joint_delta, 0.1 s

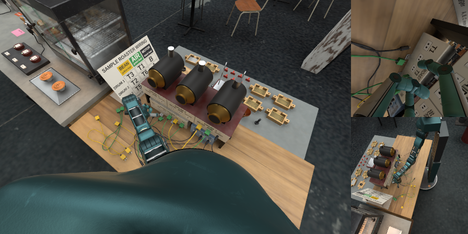R joints -48 31 61 0 -91 71, 481 309 82, 59 -25 -77, 71 -30 64, 42, tips 0 29 106, 26 15 152, -26 15 152. Torso joints 835. Base. Head 19 60. Camera 93 22 852, 47 16 -87, 33 -94 0

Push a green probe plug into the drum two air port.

R524500467513529520499t500500500i500500500m500500500 B500500500
